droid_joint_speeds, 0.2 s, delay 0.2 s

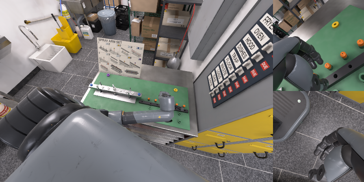R joints -37 12 -9 78 11 -55 -5, 13 -337 701, -78 0 -62, 62 1 -78, 32, tips 17 23 124, 26 71 125, 6 71 124, -15 71 121. L joints 10 13 -52 97 -20 -82 74, 487 32 967, 0 1 -100, -96 -29 0, 33, tips 17 -22 123, 26 -71 125, 6 -72 125, -13 -40 66. Torso joints 878. Base. Head 31 57. Camera 110 35 1619, 46 27 -84, 51 -86 0

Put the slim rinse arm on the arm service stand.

[-0.01, 0.00, 0.00, 0.01, 0.01, 0.00, -0.01, 0.68, 0.000, 0.000, 0.000, 0.000, 0.000, 0.000, 0.000, 0.000, 0.000, 0.000, 0.000, 0.000, 0.21, 0.08, -0.25, -0.18, 0.17, 0.05, 0.30, 0.66, 0.000, 0.000, 0.000, 0.000, 0.000, 0.000, 0.000, 0.000, 0.000, 0.000, 0.000, 0.000, -0.002, 0.000, 0.000, 0.00, 0.00, 0.00]
